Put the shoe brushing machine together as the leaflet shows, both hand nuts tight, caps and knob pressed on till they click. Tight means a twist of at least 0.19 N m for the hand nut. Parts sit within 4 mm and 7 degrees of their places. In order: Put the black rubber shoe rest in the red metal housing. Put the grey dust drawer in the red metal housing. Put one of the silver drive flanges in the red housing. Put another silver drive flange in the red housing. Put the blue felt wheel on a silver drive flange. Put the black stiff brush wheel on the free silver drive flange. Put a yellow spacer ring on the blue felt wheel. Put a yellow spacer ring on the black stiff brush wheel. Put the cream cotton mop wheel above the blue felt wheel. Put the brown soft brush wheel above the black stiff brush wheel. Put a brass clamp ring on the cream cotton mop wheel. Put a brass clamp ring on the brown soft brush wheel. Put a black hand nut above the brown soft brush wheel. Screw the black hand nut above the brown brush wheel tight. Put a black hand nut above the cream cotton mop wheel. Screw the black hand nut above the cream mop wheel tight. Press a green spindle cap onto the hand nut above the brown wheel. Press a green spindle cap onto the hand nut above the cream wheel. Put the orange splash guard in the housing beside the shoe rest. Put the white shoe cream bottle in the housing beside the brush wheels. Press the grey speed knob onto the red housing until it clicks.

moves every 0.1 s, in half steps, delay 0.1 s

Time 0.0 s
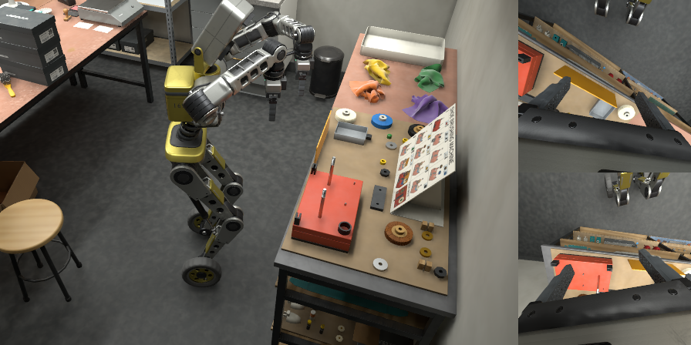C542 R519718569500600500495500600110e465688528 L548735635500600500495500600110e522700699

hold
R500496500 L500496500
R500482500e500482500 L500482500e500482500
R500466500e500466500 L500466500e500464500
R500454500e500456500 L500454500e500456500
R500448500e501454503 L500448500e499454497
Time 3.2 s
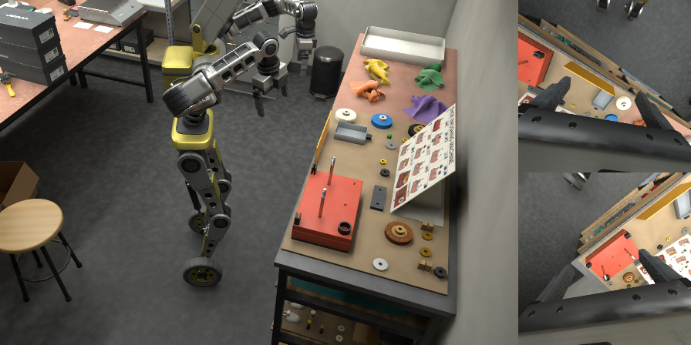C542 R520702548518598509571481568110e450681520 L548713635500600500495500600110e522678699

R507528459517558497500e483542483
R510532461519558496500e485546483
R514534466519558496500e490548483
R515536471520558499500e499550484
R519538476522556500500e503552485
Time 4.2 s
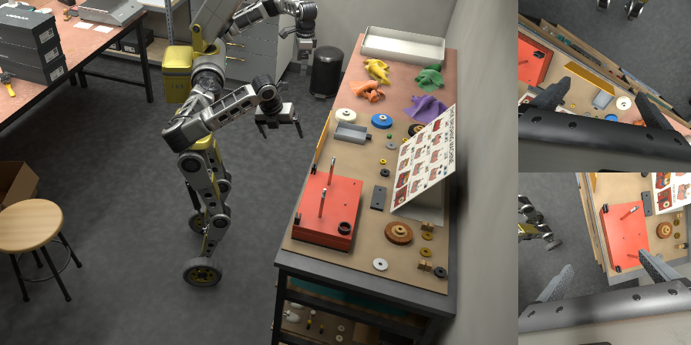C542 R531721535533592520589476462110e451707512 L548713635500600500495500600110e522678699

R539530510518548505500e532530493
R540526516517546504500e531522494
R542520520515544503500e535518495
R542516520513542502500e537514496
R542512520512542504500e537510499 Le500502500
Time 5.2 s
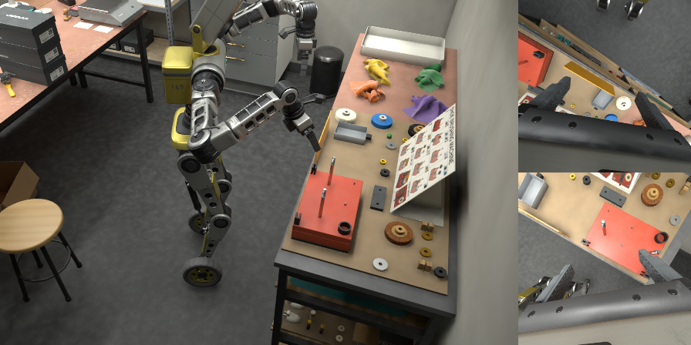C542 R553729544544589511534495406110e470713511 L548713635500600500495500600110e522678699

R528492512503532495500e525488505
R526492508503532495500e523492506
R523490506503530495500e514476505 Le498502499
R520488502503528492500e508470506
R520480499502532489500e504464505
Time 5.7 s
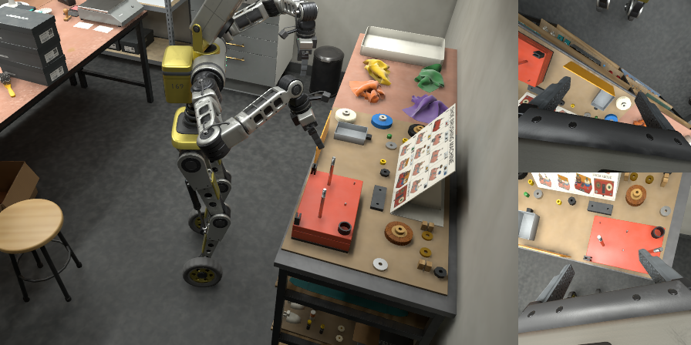C542 R559727546549587502509497400110e475710512 L548714635500600500495500600110e522678699

R519478496502534489500
R516482494503530492500
R512488496502522494500
R509492497502516494500e499484502
R507492497502514494500
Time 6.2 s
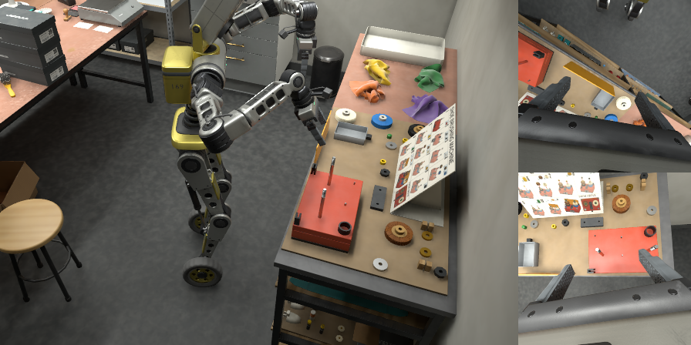C542 R563723545554583491485499401110e477703513 L548713635500600500495500600110e522678699

R504492498501510496500
R504496498499508497500
hold
hold
L500504522497474505500
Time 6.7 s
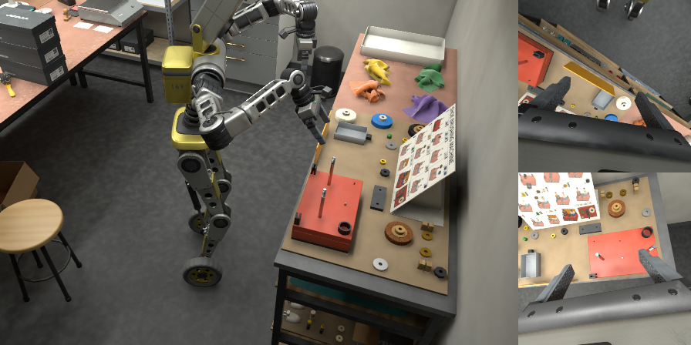C542 R564722545556582488478500402110e477702513 L548713635500600500495500600110e522678699

L500508546493444510500
L503512566491422513500
L502514574489410516500
L503516577489404516500
L505516577487402515500e467510597
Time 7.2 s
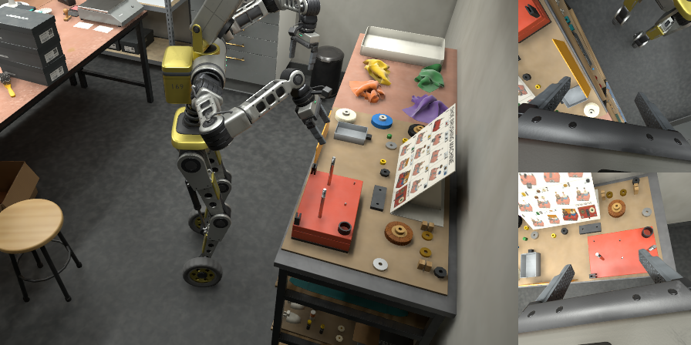C542 R564722545556582488479500402110e477702513 L548716650492599489437503577110e521680715

L507516578485402511500e456510599
L509514579483404507500e446514599
L511514578481404504500e437518595
L514514578480402501500e431522589
L513512580480402498500e425522580
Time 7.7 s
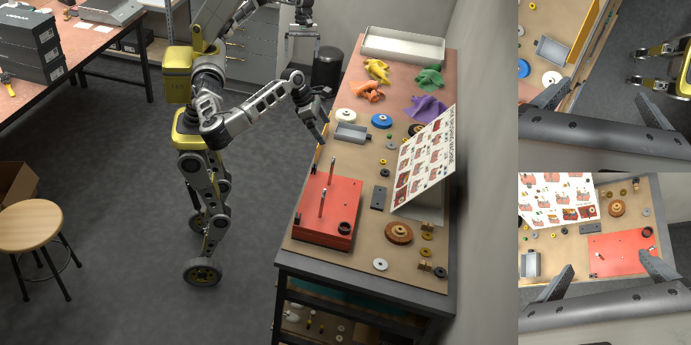C542 R564722545556582488479500402110e477702513 L552721673507594468401503486110e504686746

L514514582482402495500e422522570
L517514585485402490500e425522560
L517514587487404486500e430522549
L516512589487404484500
L513512587489406485500
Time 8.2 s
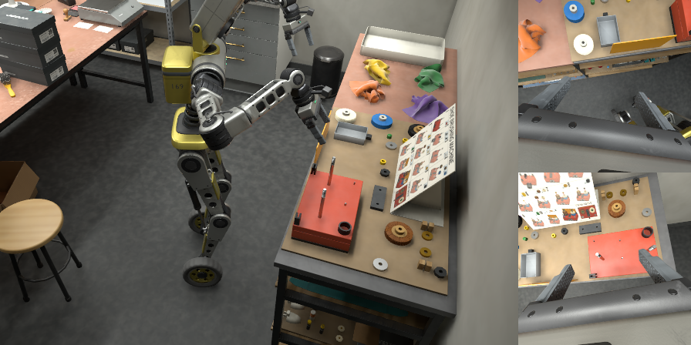C542 R564722545556582488479500402110e477702513 L556725695541588475444503417110e488691760

L510510573492422487500
L507508556495442489500
L504504529496468495500
L500502510498488499500
hold
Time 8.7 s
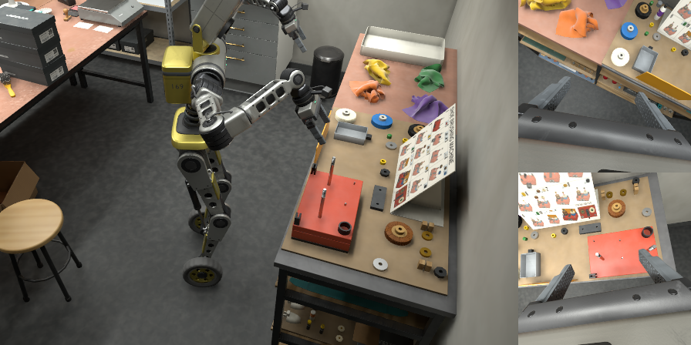C542 R564722545556582488479500402110e477702513 L558726709557582497496500400110e480695765

hold
B500500499
B500500493
B500500481
R499500497 L501500498 B500500468
B500500456
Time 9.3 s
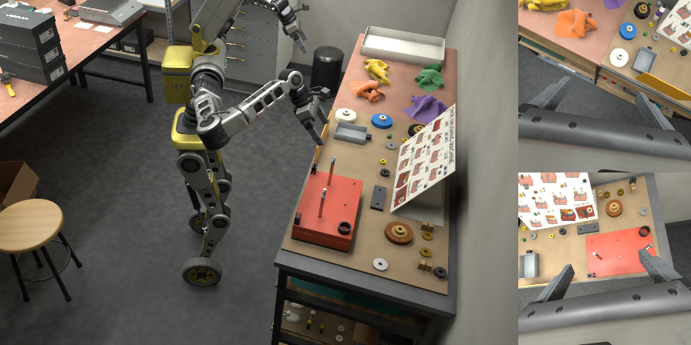C542 R560722541555582485475500403110e470702512 L560727705557582495492500400110e486695763

B500500445
R498500499 L501500498 B500500436
B500500430
R498500499500502500500 L499498497 B500500427
B500500426
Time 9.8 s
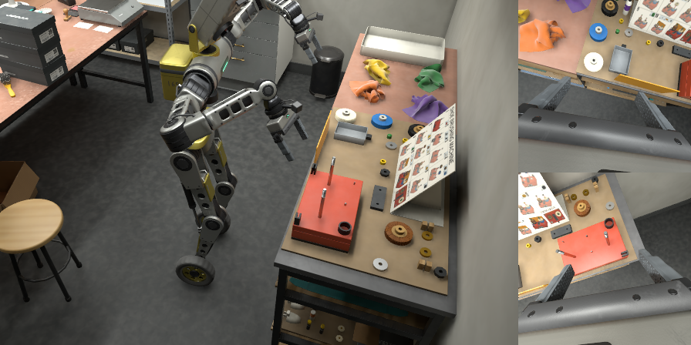C542 R534722517551582473453500412110e438702510 L572727677554582482469500405110e515695749

B500500428
B500500432
B500500438
B500500447
B500500458
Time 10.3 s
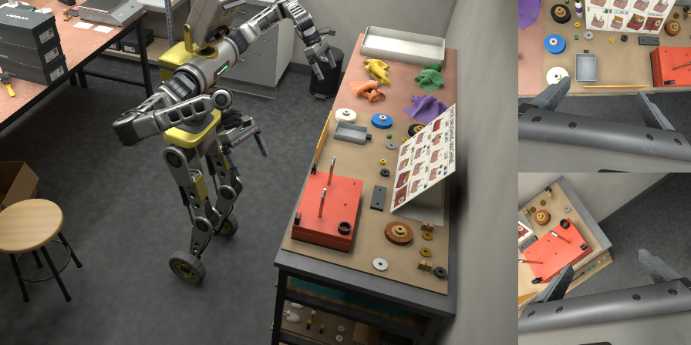C542 R502722500543582462433500426110e411702515 L577726646549582470448500415110e537695732

R502500501 L501500503 B500500470
B500500484
R503500502500498500500 L501500503 B503500495
L501502503 B513500500
R503500499 B528500501
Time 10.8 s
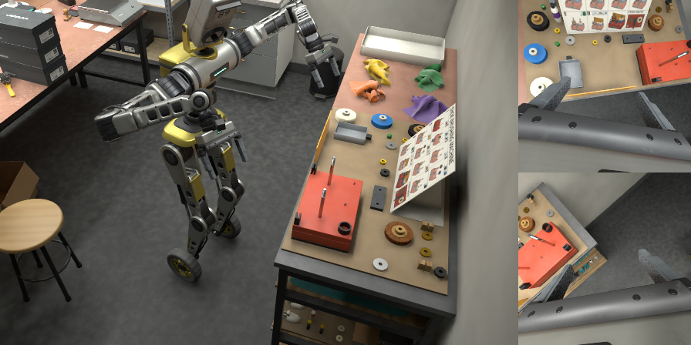C542 R489722495539582458427500432110e401702518 L578726634546582465440500420110e547695723

B542500500
B552500499
B557500499
B557500500
B552500500
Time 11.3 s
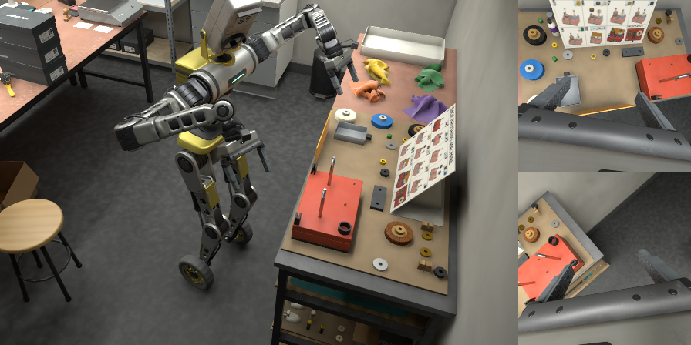C542 R511722481539582458427500432110e424702503 L600727620546582465440500420110e570695708

B542500500
B529500500
B514500500
B503500495
B498500484
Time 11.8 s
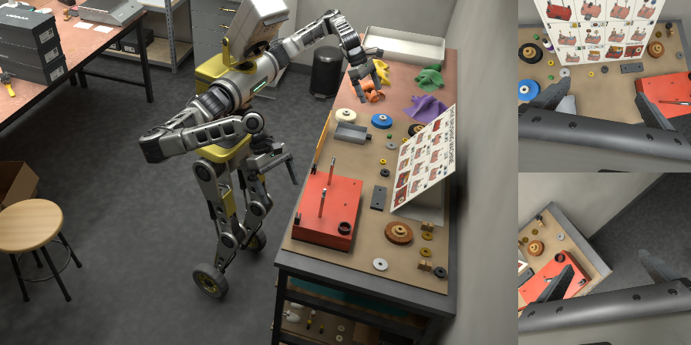C542 R526722472539582458427500432110e436702496 L615727610545582465440500420110e582695700

B498500469
R499502497 L499500497 B500500455
R498502496 L501500496 B501500444
R497500498500502500500 B501500436
B500500431
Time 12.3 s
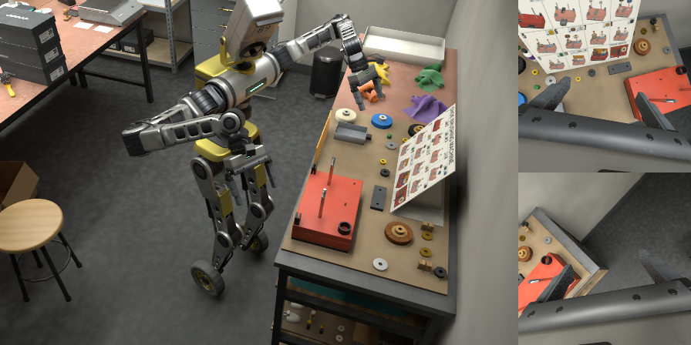C542 R502722468532582452417500444110e414702507 L611727590540582459428500431110e595695681

B500500428
B500500428
B500500432
B500500440
B500500449
